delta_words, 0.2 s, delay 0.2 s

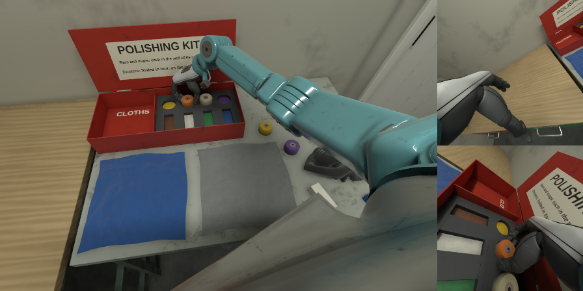R -109 508 559, 0 100 0, -94 0 35, 39, tips 15 18 124, 21 73 125, 4 72 125. L -536 192 -73, 0 100 0, 52 0 -85, 96, tips 15 12 123, 21 -106 124, 4 -106 125. Base. Head -31 54. Camera 1390, 0 81 58, 100 0 0

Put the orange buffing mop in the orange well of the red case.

R right 0 open 7t500497500i500504500m500503500 B500500500 E501500
